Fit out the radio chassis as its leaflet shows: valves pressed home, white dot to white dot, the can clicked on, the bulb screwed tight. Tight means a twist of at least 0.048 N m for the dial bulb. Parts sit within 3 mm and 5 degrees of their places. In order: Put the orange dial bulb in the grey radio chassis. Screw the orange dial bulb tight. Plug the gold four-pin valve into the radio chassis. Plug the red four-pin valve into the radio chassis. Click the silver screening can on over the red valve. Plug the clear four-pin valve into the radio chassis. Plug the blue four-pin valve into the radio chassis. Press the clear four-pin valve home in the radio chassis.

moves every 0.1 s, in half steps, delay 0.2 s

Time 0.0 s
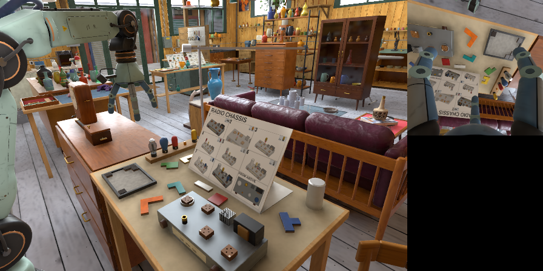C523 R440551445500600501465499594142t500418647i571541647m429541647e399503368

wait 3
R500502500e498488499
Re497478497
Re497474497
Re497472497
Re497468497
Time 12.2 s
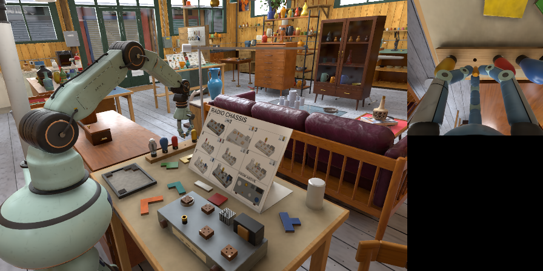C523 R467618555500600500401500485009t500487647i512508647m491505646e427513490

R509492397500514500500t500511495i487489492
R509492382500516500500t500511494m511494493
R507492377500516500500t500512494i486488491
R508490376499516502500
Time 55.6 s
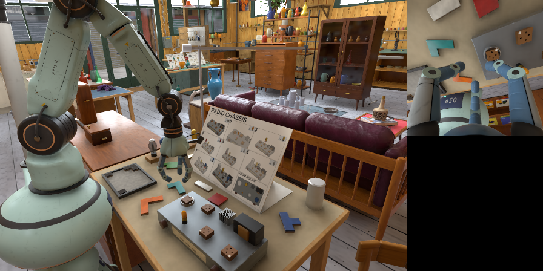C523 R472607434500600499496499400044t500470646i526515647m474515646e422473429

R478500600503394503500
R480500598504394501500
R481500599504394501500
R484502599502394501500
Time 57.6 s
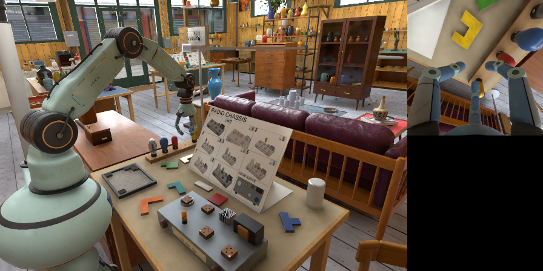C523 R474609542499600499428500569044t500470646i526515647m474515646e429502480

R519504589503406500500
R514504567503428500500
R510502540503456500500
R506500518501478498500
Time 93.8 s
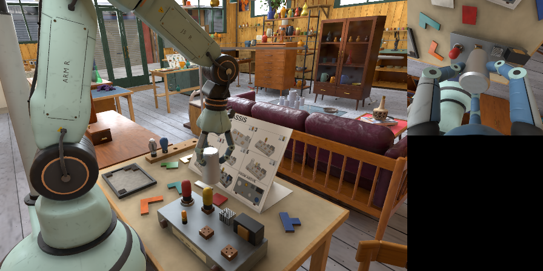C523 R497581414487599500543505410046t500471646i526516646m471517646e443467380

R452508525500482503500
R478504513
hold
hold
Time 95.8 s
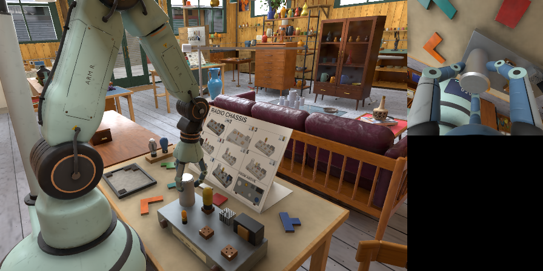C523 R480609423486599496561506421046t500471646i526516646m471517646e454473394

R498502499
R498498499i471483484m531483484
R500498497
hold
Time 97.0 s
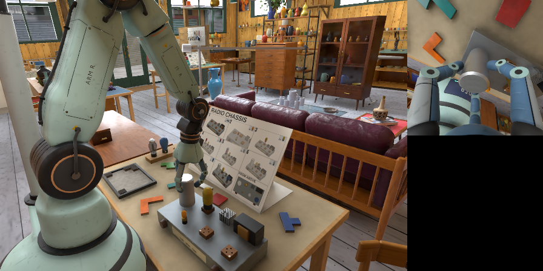C523 R480609423486599496561506421053t500467646i530517646m469518646e453473394

hold
hold
hold
R500492500
R500478500
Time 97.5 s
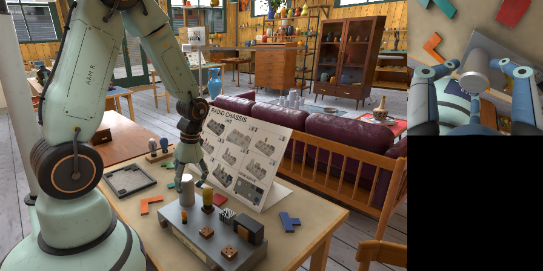C523 R480609423486599496561506421065t500460647i534520646m465520646e453473394

R499458502503488500500
R499442504506470500500
R489446522507446501500
R476466553510420501500
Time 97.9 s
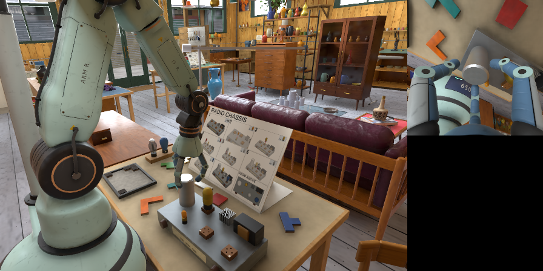C523 R480602423486599497567507426064t500460647i534520646m465520646e450471391

R465484578513404500500
R459494591514398502500
R456500592513398503500
R455502593512398502500
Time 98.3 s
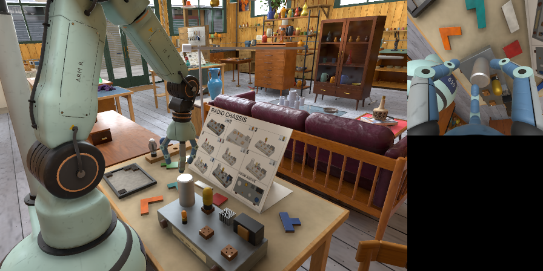C523 R474595435489599496597510478064t500460647i534520646m465520646e444469390

R455500596513398500500
R457500594512400502500
R457504594512398502500
R455506596512398502500
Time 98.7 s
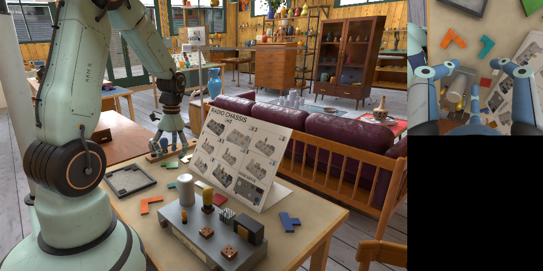C523 R464595456492600497585509553064t500460647i534520646m465520646e443472399

R454508595510398501500
R455510596510398501500
R458514593508398499500
R457516594508396499500
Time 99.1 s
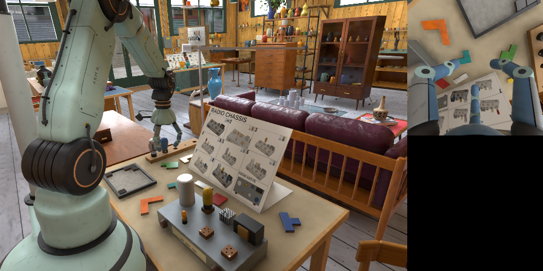C523 R454596476494600497524504597064t500460647i534520646m465520646e441477412

R455518593507398501500
R456518592506400500500
R458520593506398500500
R458518593506398500500
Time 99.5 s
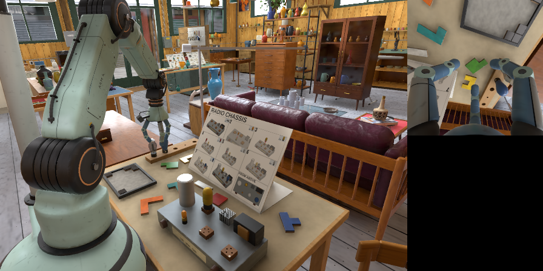C523 R444599497496600498449500586064t500460647i534520646m465520646e437485425

R456518592506400500500
R459518586504406498500
R467516569504422498500
R477510549503446500500
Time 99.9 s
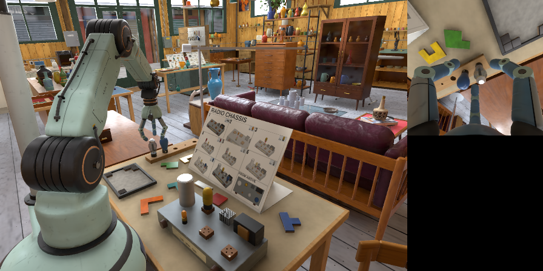C523 R435603517499600498404499527064t500460647i534520646m465520646e433498439

R488504527503470500500
R497502510
R500500503
hold
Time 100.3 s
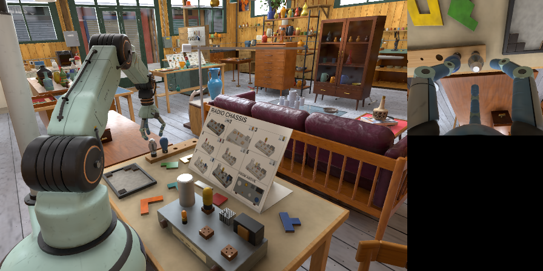C523 R430605526500600499400500492064t500460647i534520646m465520646e429507446

hold
R500500500500500500500
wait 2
R497512500t500505500i496498500m504498500
R496524499
R496534499m504498500
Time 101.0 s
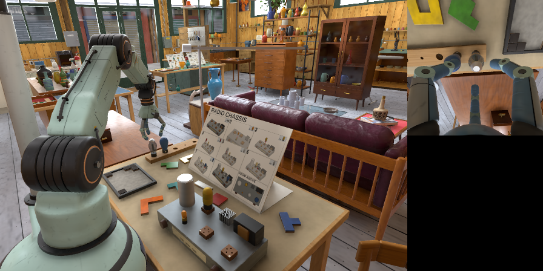C523 R430605526500600500400500492064t500460647i534520646m465520646e429507446

R496540499t500503499i496498499m504498499
R497542500t500507498i491495498m509495498
R498538499t500502500i498499500m502499500
R500532500t500498501i502501501m498501501
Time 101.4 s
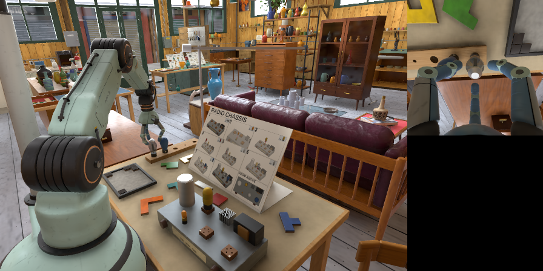C523 R429613526500600500400500492053t500465646i530517646m470517646e429510448

R500522500
hold
hold
hold
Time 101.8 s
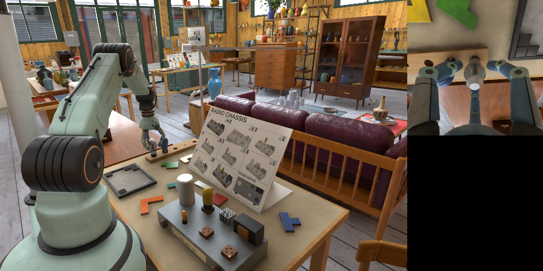C523 R429619526500600500400500492053t500465647i529517646m470517646e429513450

Rt500505500i496498500m504498500
hold
Rt500505500i496498500
Rt500505500i496498500m504498500
Rt500505500i496498500m504498500
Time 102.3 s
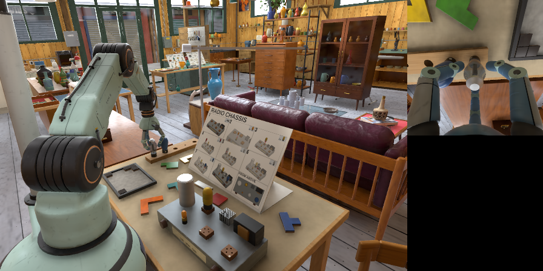C523 R429619526500600500400500492046t500469647i527515646m473516646e429513450

Rt500505500i496498500m504498500
Rt500505500i496497500m504498500
Rt500504498i495497498m505497498
Rt500513494i483490492m516490492
Rt500522489i473484484m527484484
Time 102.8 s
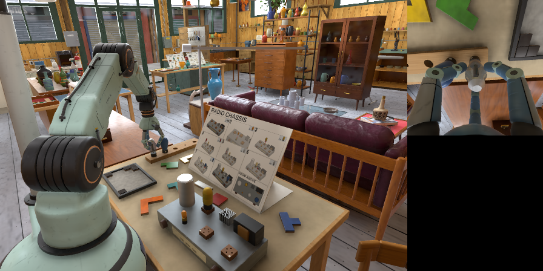C523 R429619526500600500400500492038t500474647i523514647m476514647e429513450

Rt500524488i471483481m529483482
Ri472483482m528484483
R500494500
R500484500
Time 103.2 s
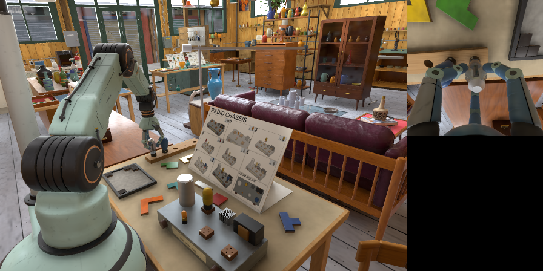C523 R429619526500600500400500492034t500476646i521513646m478513645e429513450

R500470500
R500456500
R500452500
R500458500
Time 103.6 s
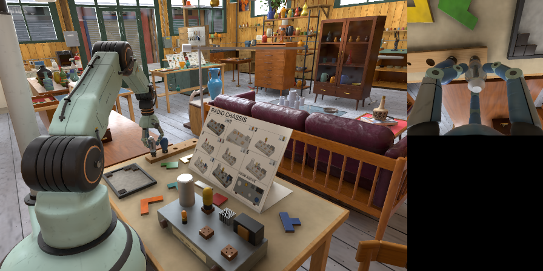C523 R429616526500600500400500492034t500476646i521513646m478512645e429512449

R500472500
R500488500
hold
hold
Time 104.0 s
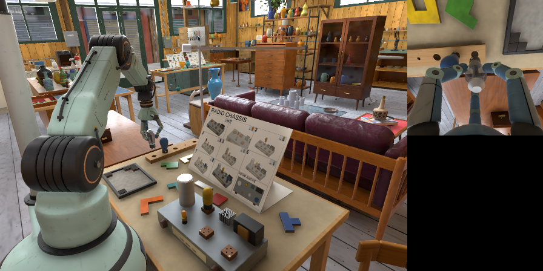C523 R429607526500600500400500492034t500476646i521513646m478512645e429508447

R506494484500508500500
R512488461500518500500
R521478429500534500500
R528472403500546500500
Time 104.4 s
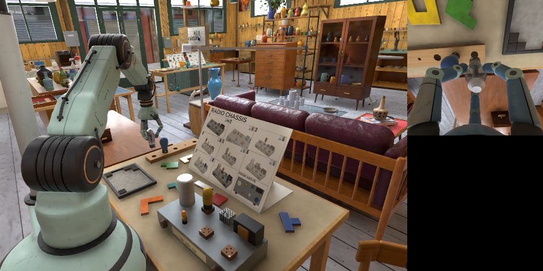C523 R430606525500600500400500495034t500476646i521513646m478512645e429506446

R531466387500554497500
R532466383498556499500
R533464381498556499500
R534464382498556499500m529485483
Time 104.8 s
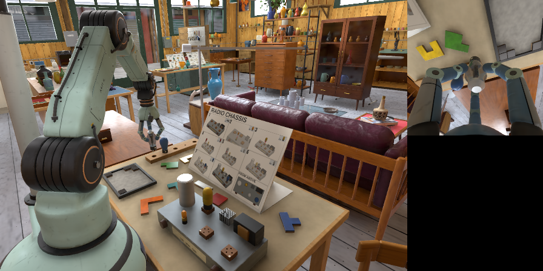C523 R435601506500600501403500526034t500476646i521513646m478512645e432491432

R536464381498558499500
R534466382498558499500
R534466382497556500500
R533466384497556500500
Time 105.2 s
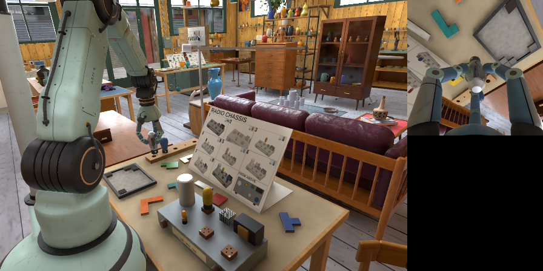C523 R443593480501600501423500563033t500476646i521513646m478513645e434476412

R534466382498558499500
R533466384498556499500
R534466382498556499500
R534466382498558499500
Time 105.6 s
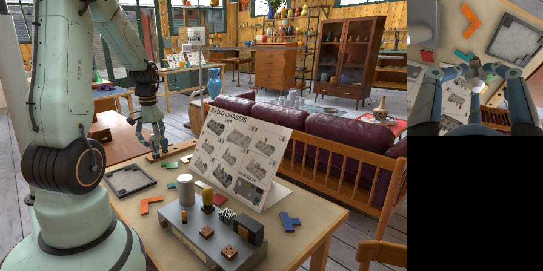C523 R450586455501600501456499590033t500476646i521513646m478513645e433467390

R539474386498558499500
R549482390498560499500
R562494393497560500500
R571506401498558499500
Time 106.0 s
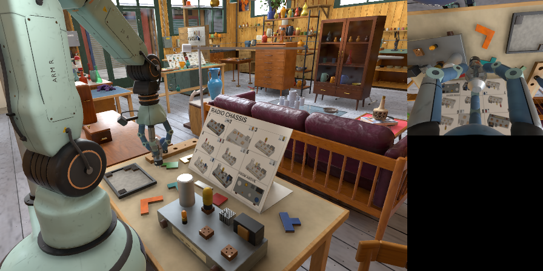C523 R458580430502600502497498600033t500476646i521513646m478513645e426464367

R582516407498560499500
R585522415498558499500
R588530418498558499500
R587536419497558497500
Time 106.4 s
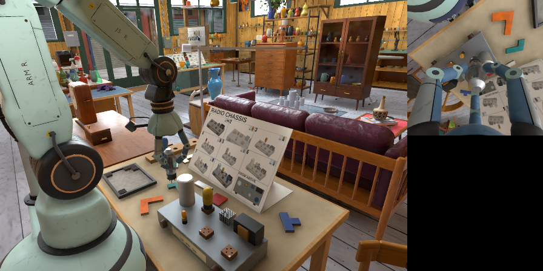C523 R473580408502600502541498591034t500476646i521513646m478513645e418464364

R576554429497562497500
R562568442500560497500
R538564464500548497500
R514548486497530497500
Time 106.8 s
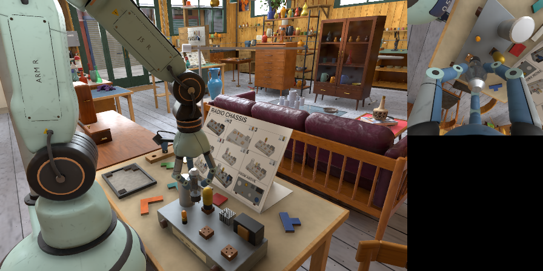C523 R491589391502600501576498565033t500476646i521513646m478513645e431464373

R503526497497514497500
hold
hold
hold
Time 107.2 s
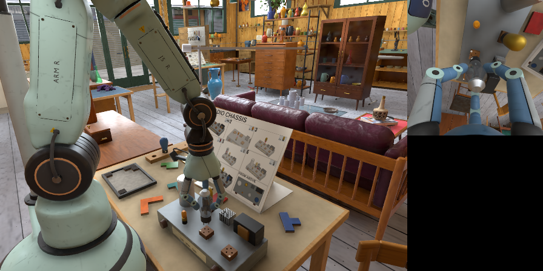C523 R496600386503600500590497544033t500476646i521513646m478513645e444467375

hold
R500514500500502500500
R498526499500504500500
R498526499502504501500
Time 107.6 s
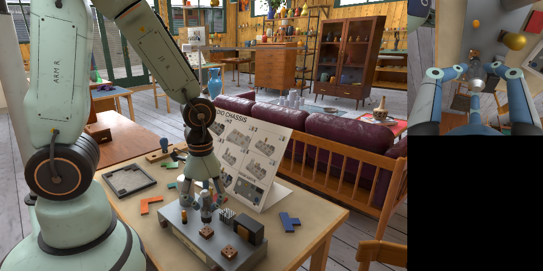C523 R496600386503600500590497544033t500476646i521513646m478513645e444467375

R500520497
R498518499
R500514500
R500508500
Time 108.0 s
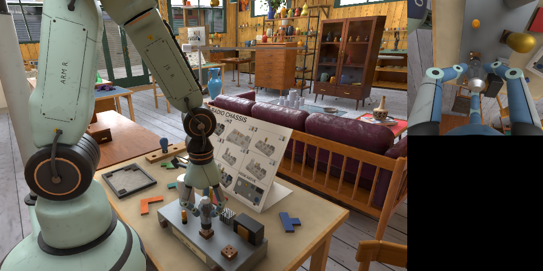C523 R496605385503600501591497542033t500476646i521513646m478513645e449468377

R500502500
hold
hold
R500510500
R500518500
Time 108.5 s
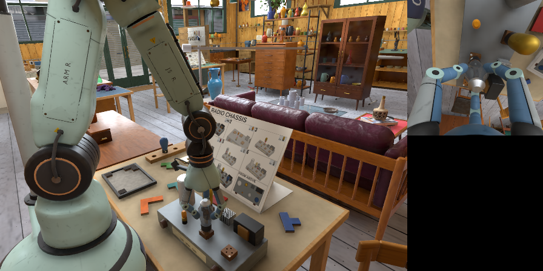C523 R496607385503600501591497542033t500476646i521513646m478513645e451469377

R500522500
R500524500
R500520500
R500510500i473484484m527485484
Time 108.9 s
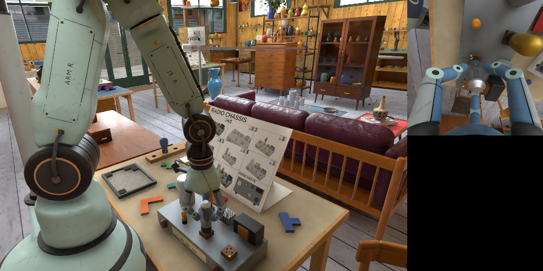C523 R496609385503600501591497542033t500477645i521513645m478513645e453470378

R502498501
R502488501
R502486501
hold
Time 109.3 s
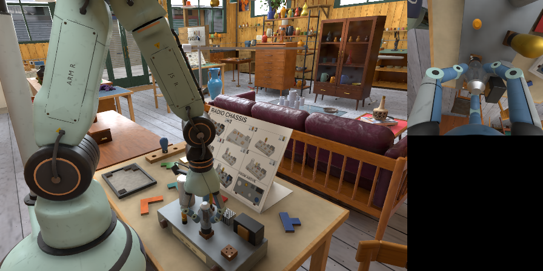C523 R496610385503600501591497542032t500477645i521512645m479512645e454470378

hold
Rt500522489i472484482
Rt500517493i478487488m521488489
Rt500506498i492495497m508496497
Rt500499500i501500500m499500500
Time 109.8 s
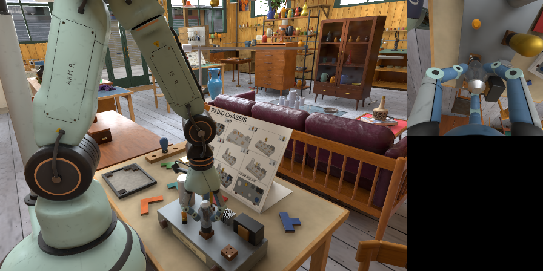C523 R496609386502600501591497542033t500476645i521512645m479512645e453470378

Rt500497500i503502500m498502500
Rt500496500i504502500m496502500
Rt500491500i508505500m492505500
Rt500491500
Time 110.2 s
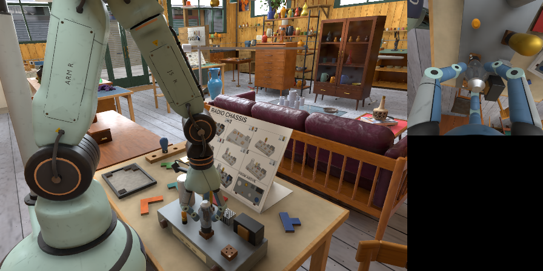C523 R496608386503600501591497542039t500473646i524514646m476514646e453469377

Rt500494500m496503500
Ri502501500
Rm500500501
R500502500
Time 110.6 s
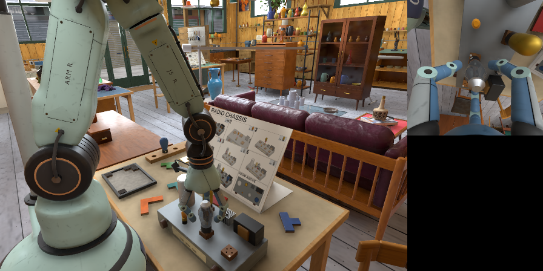C523 R496608386503600501591497542056t500464646i531518646m469518646e452469377

R500504500
hold
R500488500
R499468502
R500452513500494500500
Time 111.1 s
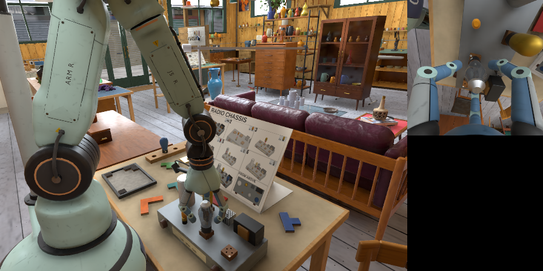C523 R496608386502600501591497542056t500464646i531518646m469518647e453470377

R500448531499486502500
R503456568497470500500
R502470599499456502500
R502476615499450502500
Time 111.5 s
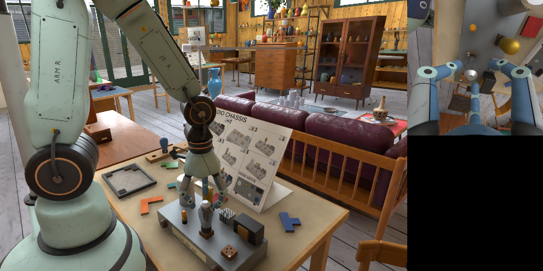C523 R496598391503600500587498549056t500464646i531518646m469518647e444467376

R502476618500448500500
R501476619502446501500
R497478618502446501500
R488486619502446501500
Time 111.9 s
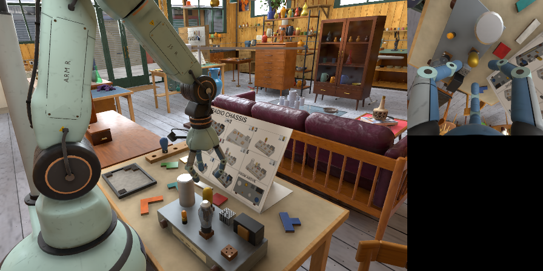C523 R496592415503600499563499578056t500464646i531518646m469518647e443467381

R477494620500444503500
R466504618500444503500
R458512611502446501500
R449518609502446501500
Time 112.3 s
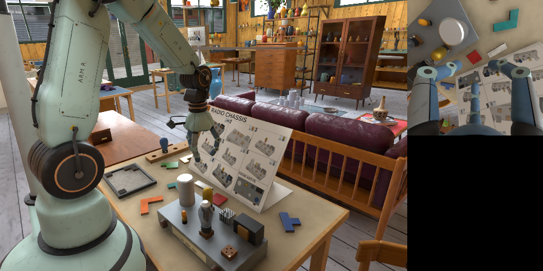C523 R492590441502600499527500596056t500464646i531518646m469518647e446470391

R445522608502446501500
R443524607503446503500
R443524607503446503500
R443524607502446501500
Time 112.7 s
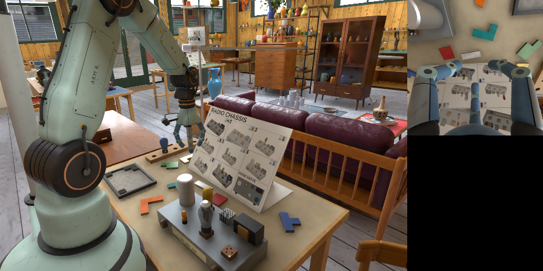C523 R481593465502600499487501599056t500464646i531518646m469518647e447475404

R442524608500446503500
R442524608500446503500
R443524607502448501500
R445524605502448501500
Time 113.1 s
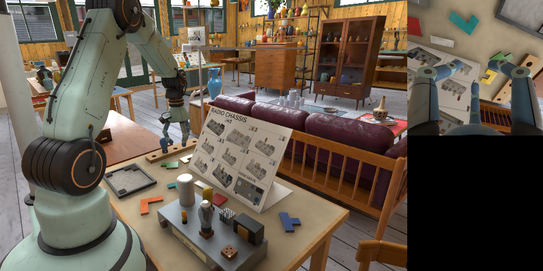C523 R468598488501600499449501586056t500464646i531518646m469518647e446483419

R445524605502446501500
R442524608502446501500
R443524607502448501500
R445524605503448503500
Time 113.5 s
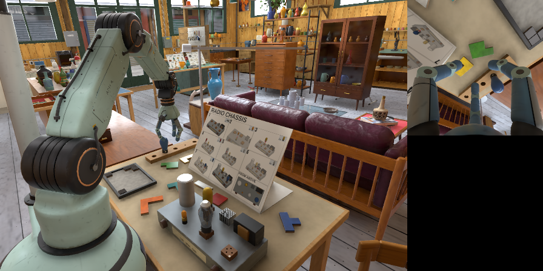C523 R455602510501600499420501560056t500464646i531518646m469518647e442495435

R450522596503452503500
R462518573502464501500
R475512547502478501500
R488506524503488500500
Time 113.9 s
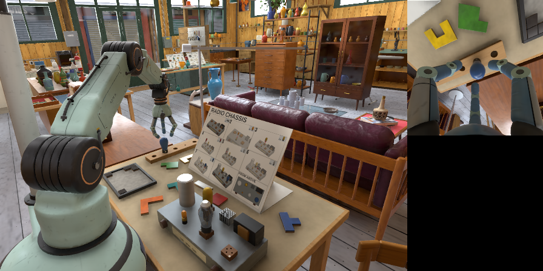C523 R444607531500600499404500527056t500464646i531518646m469518647e436513449

hold
R502500501502500501500
hold
hold
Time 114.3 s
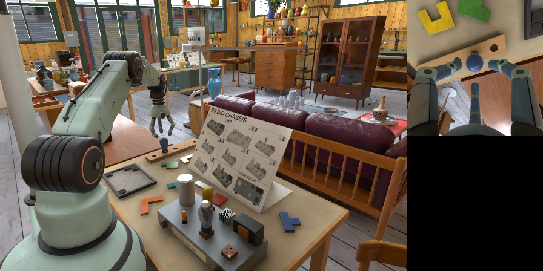C523 R441608536500600500402500519056t500464646i531518646m469518647e434520453

hold
R501512498
R501528498
R501542498
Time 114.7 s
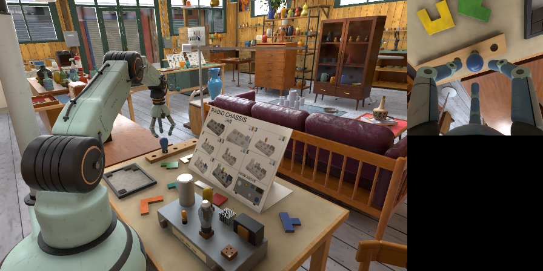C523 R442608536500600500402500520056t500464646i531518646m469518647e434520453

R501546498
R501538498
R500526500
R500514500
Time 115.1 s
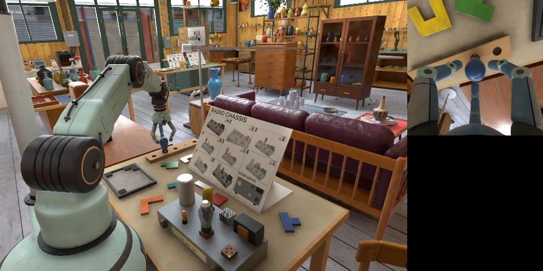C523 R442617536500600500402500520056t500464646i531518646m469518647e435523454

hold
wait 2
Rt500504501i496498501m505497500
hold
Rt500505500i496498500m505497500
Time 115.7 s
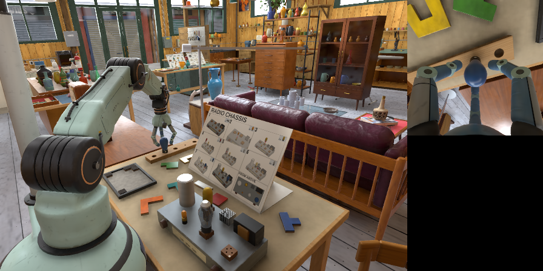C523 R442619536500600500402500520056t500464646i531518646m469518647e435525455

Rt500506500i495497500m505497500
Rt500506500i495497500m505497500
Rt500505500i495497500m505497500
Rt500501500i499499500m501499500
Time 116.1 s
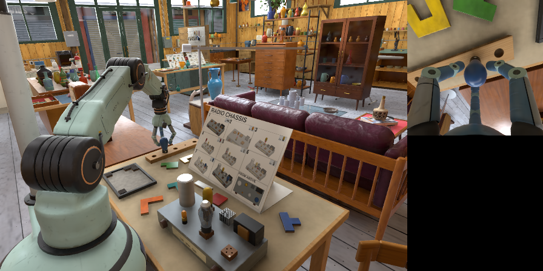C523 R442619536500600500402500520044t500470647i527516647m475514647e435525455

Rt500510496i488493494m512493494
Rt500519491i476486487m523487487
Rt500526487i469482481m531483480
Ri470483482m530483481
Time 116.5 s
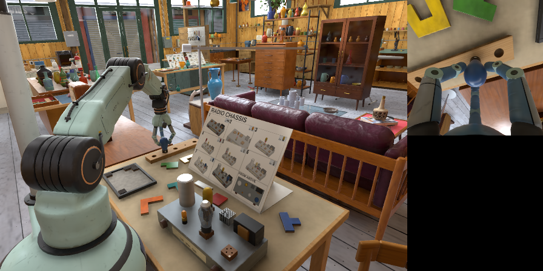C523 R442619536500600500402500520037t500473647i524514646m478513646e435525455

Rt500524489
R500494500t500523489
R500482500
R500468500
